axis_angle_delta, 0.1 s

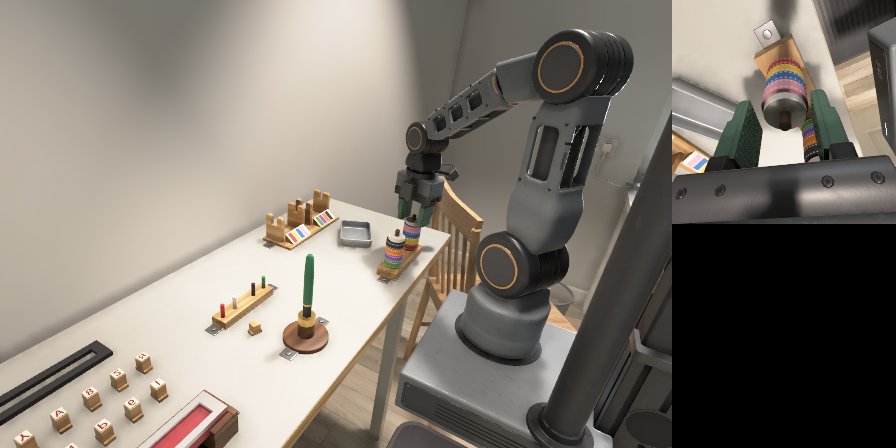R 309 -154 102, 0 0 -100, -96 29 0, 46. Base. Camera 46 704 494, 43 -79 -44, -86 -51 7

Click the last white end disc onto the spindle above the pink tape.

position: 0.2 0.8 2.7; rotation: -0.96 0.24 -0.16 3.2; gripper: 6.6
